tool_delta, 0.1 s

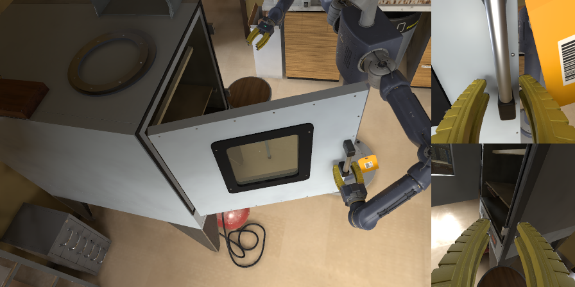R -42 1315 1550, -67 20 -72, -74 -9 67, 47. L 300 1327 698, -8 4 100, 100 0 8, 56. Camera 2451, -17 82 55, 98 20 0

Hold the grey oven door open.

R501478548501501490499 L452501501509499499535
